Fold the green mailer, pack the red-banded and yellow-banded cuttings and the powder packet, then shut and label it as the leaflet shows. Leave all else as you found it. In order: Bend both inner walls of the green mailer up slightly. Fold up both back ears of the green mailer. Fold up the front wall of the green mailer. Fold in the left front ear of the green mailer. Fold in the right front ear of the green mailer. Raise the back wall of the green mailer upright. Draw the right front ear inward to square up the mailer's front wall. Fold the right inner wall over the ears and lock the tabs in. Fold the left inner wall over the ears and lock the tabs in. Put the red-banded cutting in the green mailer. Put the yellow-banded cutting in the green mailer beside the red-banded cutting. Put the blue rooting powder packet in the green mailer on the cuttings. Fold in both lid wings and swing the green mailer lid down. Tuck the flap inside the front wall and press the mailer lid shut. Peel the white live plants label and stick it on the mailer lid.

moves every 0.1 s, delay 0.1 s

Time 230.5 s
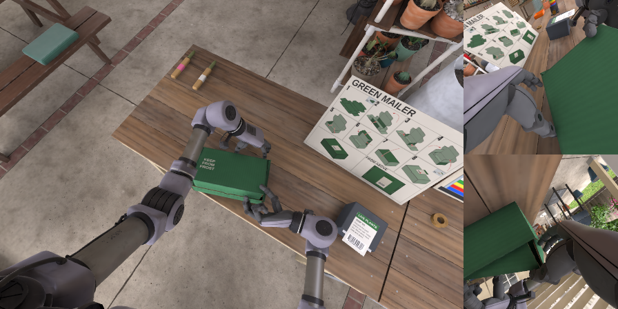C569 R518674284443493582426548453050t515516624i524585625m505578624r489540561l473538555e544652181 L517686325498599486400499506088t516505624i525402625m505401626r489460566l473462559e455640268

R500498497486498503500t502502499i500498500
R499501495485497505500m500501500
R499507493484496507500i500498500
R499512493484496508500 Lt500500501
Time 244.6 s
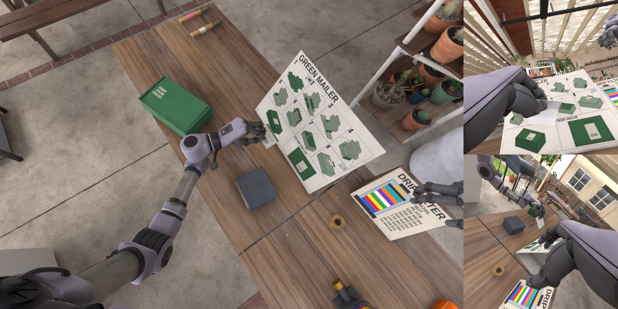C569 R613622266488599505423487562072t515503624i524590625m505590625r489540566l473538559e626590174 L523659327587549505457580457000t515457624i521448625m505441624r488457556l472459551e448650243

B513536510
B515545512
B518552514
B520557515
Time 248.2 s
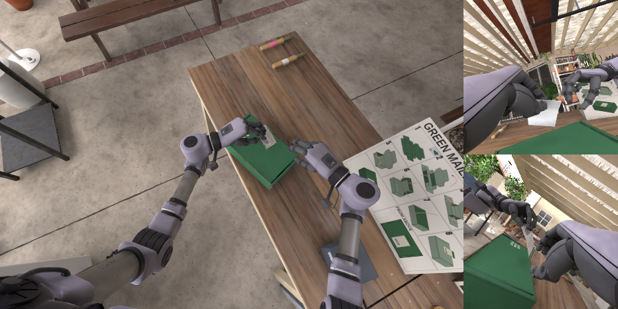C569 R550665317457575551452433557032t515522624i522569625m505569625r489540566l473538559e564649205 L523659327587549505457580458000t515457624i521448625m505441624r488457556l472459551e448650243

Rt500504500i500496500
Rt500504500i500496500m500495500
Rt500504500i500496500m500495500
Rt500504500i500496500
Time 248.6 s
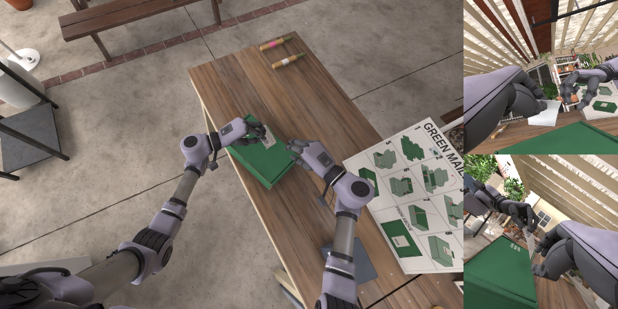C569 R549665318457574551452433557023t515526624i522564625m505564625r489540566l473538559e561650206 L523659327587549505457580458000t515457624i521448625m505441624r488457556l472459551e447650243

R501501499t500504500i500496500m500495500
R501501499t500504500i500496500m500495500
Rt500504500i500496500m500495500
Rt500504500i500496500m500495500
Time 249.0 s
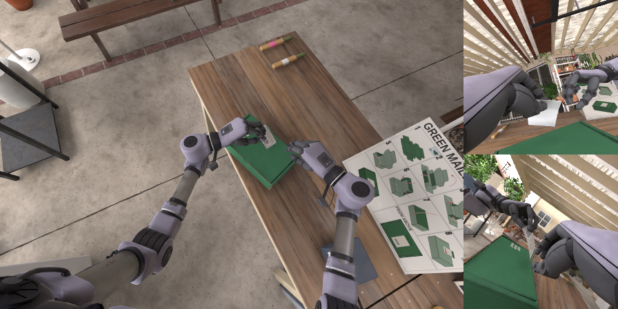C569 R549665317457574551452433557013t515531624i522559625m505558625r489540566l473538559e561650206 L523659327587549505457580458000t515457624i521448625m505441624r488457556l472459551e447650243

Rt500504500i500496500m500495500
Rt500504500i500495500m500495500
Rt500504500i500495500m500496500
Rt500504500i500495500
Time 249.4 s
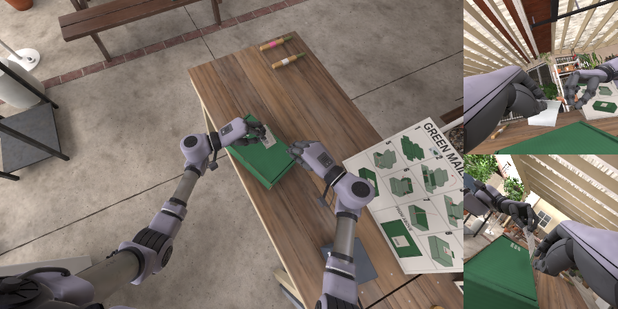C569 R549665317457574551452433557003t515535624i521554625m505552625r489540566l473538559e562650206 L523659327587549505457580458000t515457624i521448625m505441624r488457556l472459551e447650243

Rt500504500 L500509501
Rt500504500 L499521503
R498501503t500504500 L495525499
R495504508t500501500m500499500 L491524493
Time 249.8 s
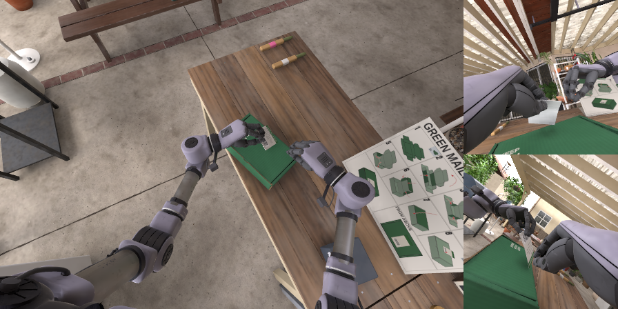C569 R549666317457575551452433557000t515539624i521551626m505550625r489540566l473538559e561650206 L523665328587549505457580458000t515457624i521448625m505441624r488457556l472459551e448650244

R489507515t500506498i500496499m500497499r500500499 L490523491
R483509521t501511496i499493497m500495497r500500497l500500498 L491522492
R480512524t501514495i499492497m500494497 L493519494
R480515523t501504499i500497499m500499500r500500497l500500497 L495517495
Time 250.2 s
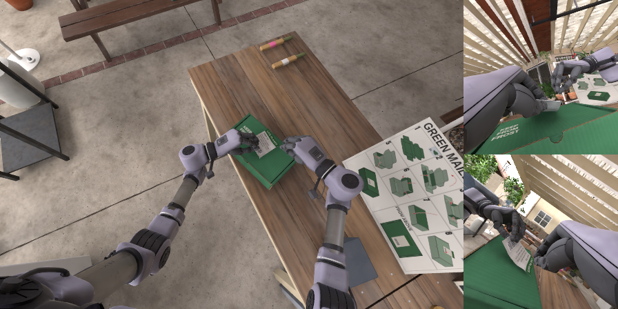C569 R543669325457574551452433557000t515541624i521550625m505549624r489540564l473538558e557649212 L519674324587549505457580458000t515457624i521448625m505441624r488457556l472459551e446651242

R487511515t501503499i500498499r500500497 L498511498
R495504506l500500498 L500504500
R500501501m500499499r500501498l500501498
hold
